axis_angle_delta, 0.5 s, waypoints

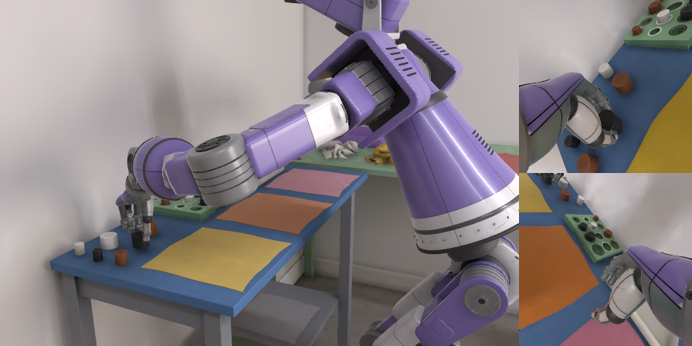R 433 -222 123, 0 0 -100, 84 54 0, 50, tips 15 14 124, 23 79 125, 6 79 125, -10 40 66. L 553 301 41, 0 0 -100, -93 37 0, 33, tips 15 -22 124, 24 -69 125, 6 -71 125, -10 -42 57. Base. Camera -226 1071 484, 49 -83 -27, -86 -50 -2

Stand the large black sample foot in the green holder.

right position: 0.0 0.0 0.0; rotation: 0.17 -0.26 0.95 0.1; gripper: 5.0; thumb: 0.0 0.0 0.0; index: 0.0 0.0 0.0; ring: 0.0 0.0 0.0
left position: 0.2 -3.2 4.5; rotation: 0.01 -0.08 -1.00 1.3; gripper: 1.8; thumb: 0.1 -1.3 -0.3; index: -0.1 0.6 -0.1; middle: 0.0 0.7 -0.2; ring: 0.0 -0.2 -0.1
base: 0.0 0.0 0.0
